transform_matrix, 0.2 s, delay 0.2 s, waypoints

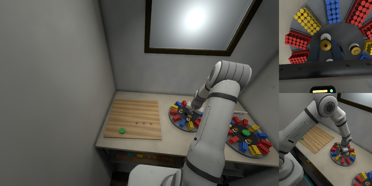R 565 -193 80, 0 0 -100, 56 83 0, 26. Base. Camera 7 158 807, 73 7 -67, 10 -99 0
matrix: -0.825 0.565 -0.004 0.565 0.565 0.825 0.003 -0.193 0.005 0.001 -1.000 0.080; gripper: 0.026
base: 0.000 0.000 0.000

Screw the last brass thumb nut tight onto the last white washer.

matrix: -0.824 0.566 -0.003 0.565 0.566 0.824 0.003 -0.193 0.004 0.001 -1.000 0.078; gripper: 0.017
base: -0.001 0.000 0.001
